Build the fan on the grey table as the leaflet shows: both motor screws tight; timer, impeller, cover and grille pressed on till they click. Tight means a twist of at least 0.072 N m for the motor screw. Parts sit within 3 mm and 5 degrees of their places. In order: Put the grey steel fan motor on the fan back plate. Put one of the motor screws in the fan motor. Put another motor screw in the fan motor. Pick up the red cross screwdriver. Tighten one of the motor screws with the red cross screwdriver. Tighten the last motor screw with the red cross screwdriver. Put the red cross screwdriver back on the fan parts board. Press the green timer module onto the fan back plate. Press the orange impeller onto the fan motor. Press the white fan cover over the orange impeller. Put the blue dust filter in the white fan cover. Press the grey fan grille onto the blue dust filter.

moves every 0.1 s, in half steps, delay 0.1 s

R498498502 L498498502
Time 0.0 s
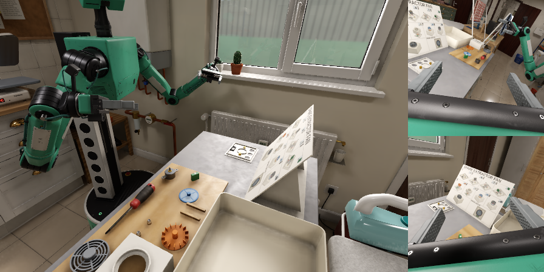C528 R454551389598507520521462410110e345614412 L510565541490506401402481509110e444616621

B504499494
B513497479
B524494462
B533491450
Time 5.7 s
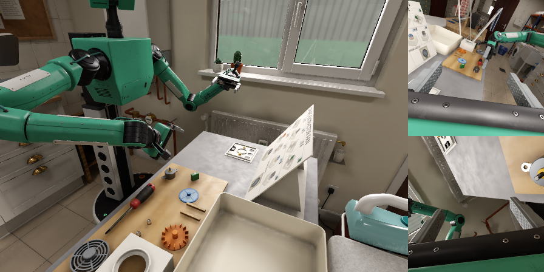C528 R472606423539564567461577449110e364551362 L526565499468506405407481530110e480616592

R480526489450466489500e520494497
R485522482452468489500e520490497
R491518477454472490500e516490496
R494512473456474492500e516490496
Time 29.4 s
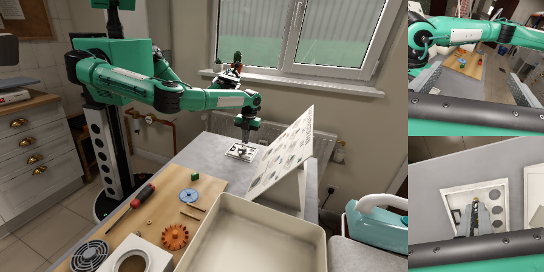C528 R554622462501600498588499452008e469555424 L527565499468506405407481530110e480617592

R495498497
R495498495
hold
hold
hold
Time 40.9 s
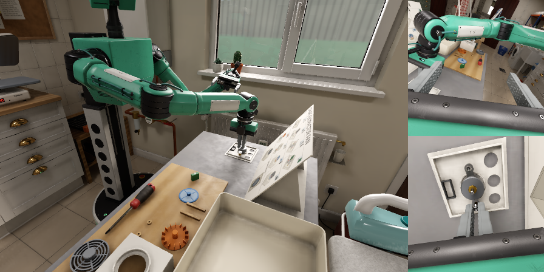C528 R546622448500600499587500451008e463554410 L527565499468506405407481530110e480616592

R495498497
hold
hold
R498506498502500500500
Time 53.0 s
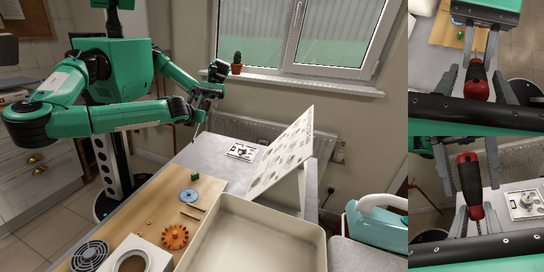C528 R500587449539547579590500456026e397555364 L502579452469570436410501544050e500594562

L498498502498500500460
L499498504498500500467
L501498504500500500500
hold
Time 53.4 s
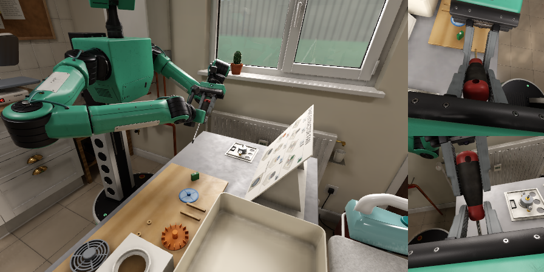C528 R501587449539547579590500456026e397555364 L502580452469570436410501544033e500594562

hold
R498498502500500500530
hold
hold
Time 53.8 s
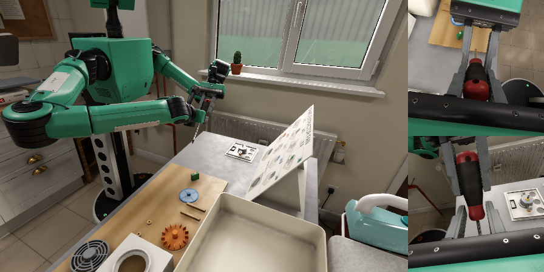C528 R501587449539547579590500456054e397555364 L502580452469570436410501544033e500594562

hold
hold
hold
R493492491
R487482478
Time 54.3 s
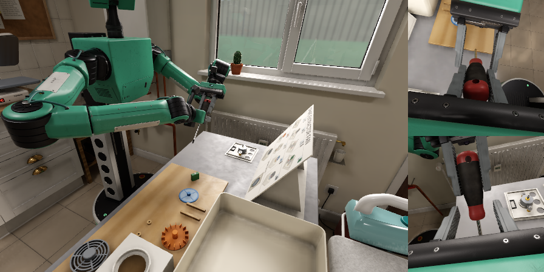C528 R500587449539547579590500456056e397555364 L502580452469570436410501544033e500594562

R478472461
R470464448 L498496502500498500500
R470464444 L507494505507490507500
R473468451 L519490507518478514500
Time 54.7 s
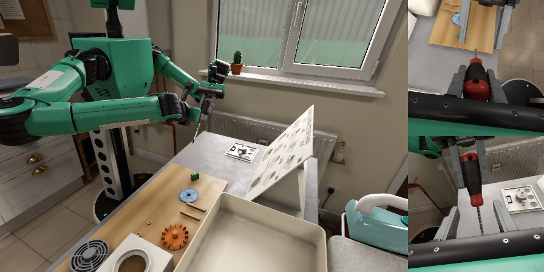C528 R495580439539547579590500456056e389552362 L503579452469571436410499543033e500594562

R481476466 L536486511531462522500
R489484479 L550480513540446529500e522452471
R495492493 L559480514547438530500
L561480514548434525500e533420479
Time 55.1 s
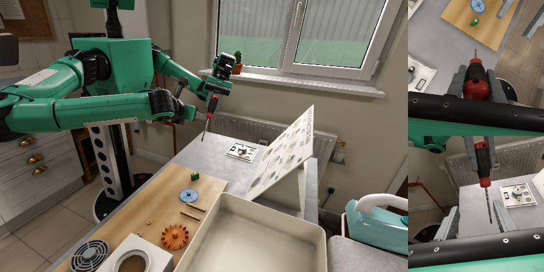C528 R492576431539547579590500456056e382550361 L513576454475583449404471501033e505583557

R498498502 L562480511545432520500e542398494
L564482511545430516500e538388495
L562486511542426512500e524402484
L562488509539424506500e515406478
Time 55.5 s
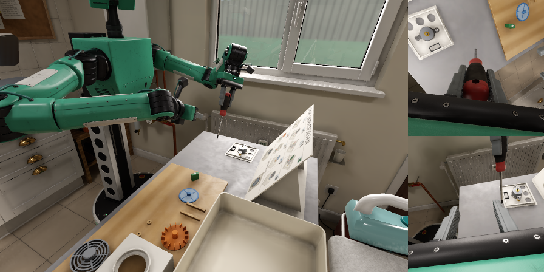C528 R492576431539547579590500456056e382550361 L526574456484593468421468448033e512565556

L562496509537424503500e506420469
L564504513535424501500e497436464
L563518515528424500500e495454462
L561528516524422497500e491472465
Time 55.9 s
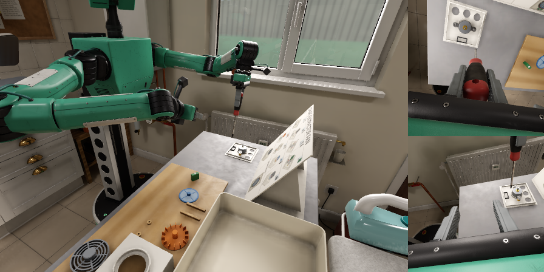C528 R492576431539547579590500456056e382550361 L541574457494599488466487407033e514548550

L553534515518422495500
L540532514512426496500
L526524512508442497500
L516514510504462497500
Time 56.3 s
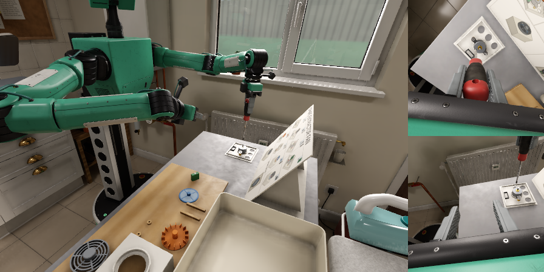C528 R492576431539547579590500456056e382550361 L552582460499600499522499403033e512545544

L505506507502480498500
L499500504500494500500
L498498502
hold
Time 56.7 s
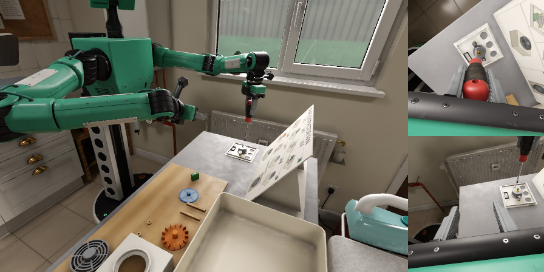C528 R492576431539547579590500456056e382550361 L553583461500600500535500406033e512545544

L499500504
L499508508
L498516512500500498500
L500524512
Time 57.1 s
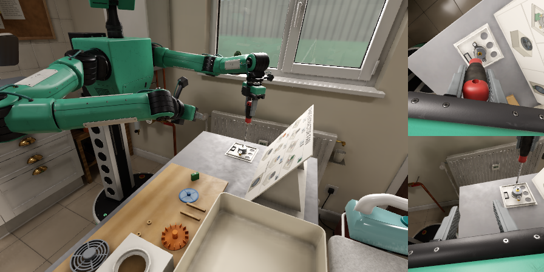C528 R492576431539547579590500456056e382550361 L553586462500600500535500406033e512547545

L499526508
L499518504
L498510502500506500500
L498504502500546500500
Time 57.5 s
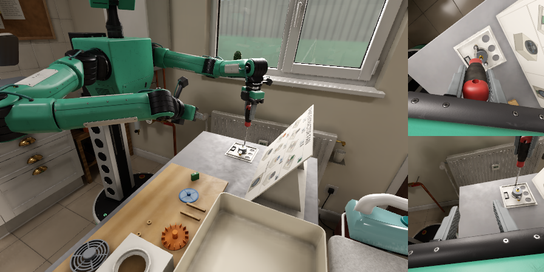C528 R492576431539547579590500456056e382550361 L554590462501600500533500406033e512549546

L496504503500588500500
L499504504500604502500
L499504506500608502500
L499504506500610502500
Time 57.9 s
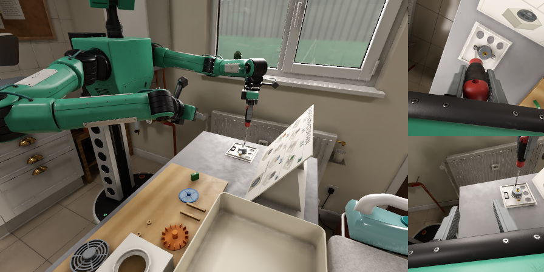C528 R492576431539547579590500456056e382550361 L554590463501600500461500408033e513547547

L497502507500610502500
L495502507500608500500
L497502508500608500500
L501502506502610502500
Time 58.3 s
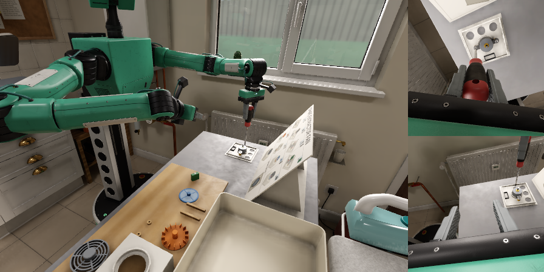C528 R492576431539547579590500456056e382550361 L554590463501600499405501468033e513546549

L503502506502608502500
L498500502502608500500
L498500502502608498500e497498490
L503500504500608500500
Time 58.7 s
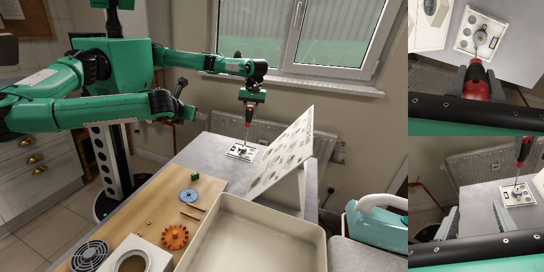C528 R492576431539547579590500456056e382550361 L554590463500600500408501540033e513544548

L503500504500608500500
L501500504500608498500
L500500502500608498500
L500500502500608498500
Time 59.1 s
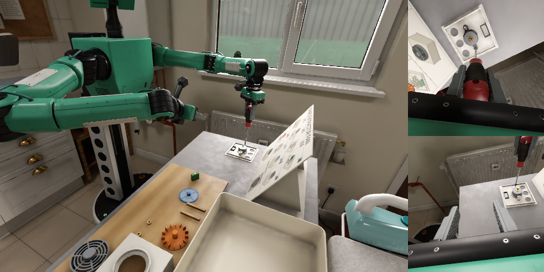C528 R492576431539547579590500456056e382550361 L554590463500600500478500597033e513543548

L500500500500608498500
L500500502498608498500
L500500502498602498500
L500500502498578498500
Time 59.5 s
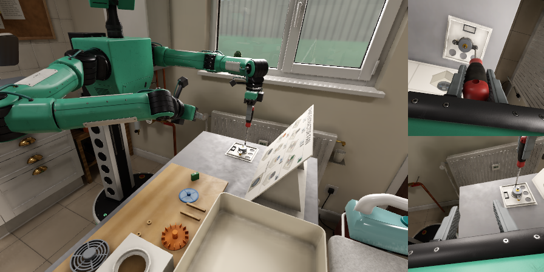C528 R492576431539547579590500456056e382550361 L554590463500600500548500588033e513542547

L500500502498550498500
L500500500498524498500
hold
hold
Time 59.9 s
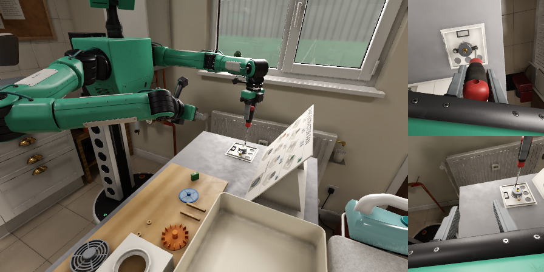C528 R492576431539547579590500456056e382550361 L554590463500600501574500568033e513541547

hold
L500494502
L498490502498496498500
L498488500500484498500
L498490502500464500500
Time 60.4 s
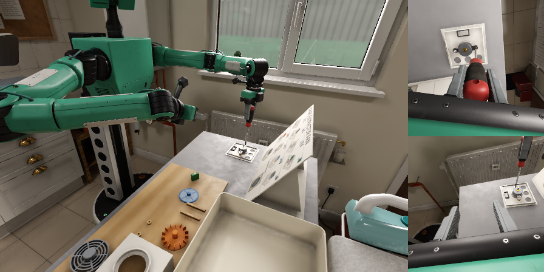C528 R492576431539547579590500456056e382550361 L554589463501600500572500570033e513541548

L496494503500434500500e495510495
L499498504500406500500
L499498504500394500500
L497496505500394498500
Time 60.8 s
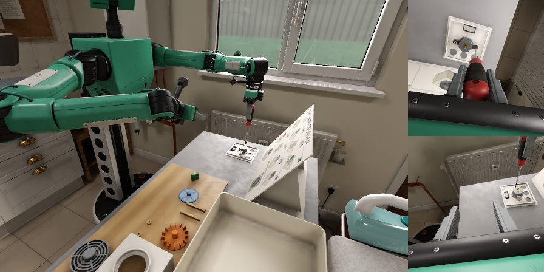C528 R492576431539547579590500456056e382550361 L554589463500600500522500597033e513542547

L495498505500394498500
L498498502500392500500
L499496504498392500500
L498498502500394500500
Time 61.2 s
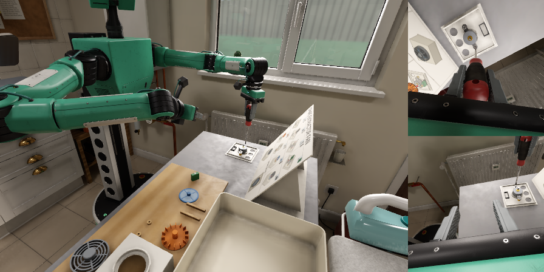C528 R492576431539547579590500456056e382550361 L554589463500600500443500582033e513543548

L499498504500394500500
L492498503500392498500e497514496
L495498505500392498500
L499498504500394500500
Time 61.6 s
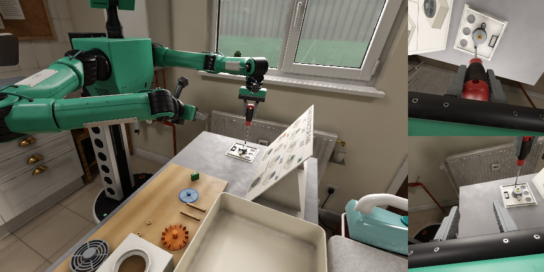C528 R492576431539547579590500456056e382550361 L554589463501600500403501524033e513544548

L498496502500394500500
L498498500500392500500
L496498501500392498500
L494498503500392498500
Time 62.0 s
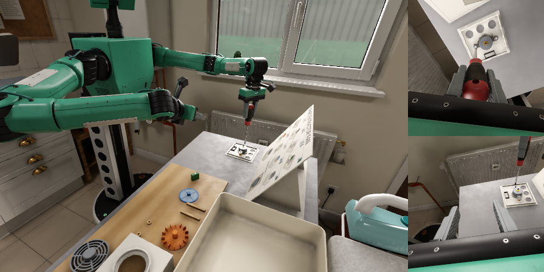C528 R492576431539547579590500456056e382550361 L554589463500600500417500445033e513545547

L499498504500392500500
L500498502500394500500
L498496502500392500500e494514487
L498496502500392500500
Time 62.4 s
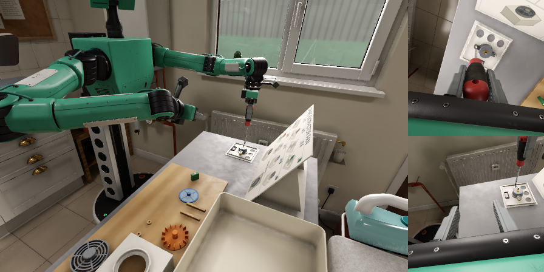C528 R492576431539547579590500456056e382550361 L554589463501600500485500401033e513547547

L500498502500392500500
L501498504500400500500
L498498502500440500500
L498498502500480500500
